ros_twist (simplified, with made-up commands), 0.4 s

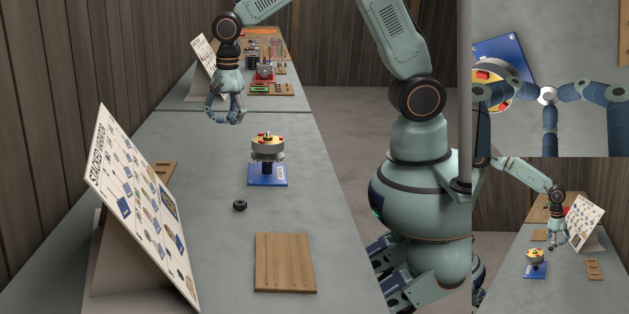R 457 3 155, 1 0 -100, 70 -71 1, 21, tips 0 -21 133, 15 9 133, -15 8 133. Base. Camera 372 1157 512, 5 -93 -37, -100 -5 0

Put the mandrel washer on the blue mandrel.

twist: {linear: {x: -0.216, y: 0.001, z: 0.071}, angular: {x: 0.00, y: 0.00, z: 0.12}}
gripper: {position: 0.006}
thumb: {thumb_x: 0.000, thumb_y: 0.000, thumb_z: 0.000}
index: {index_x: 0.000, index_y: 0.000, index_z: 0.000}
middle: {middle_x: 0.000, middle_y: 0.000, middle_z: 0.000}
cmd_vel: {linear: {x: 0.000, y: 0.000}, angular: {z: 0.000}}
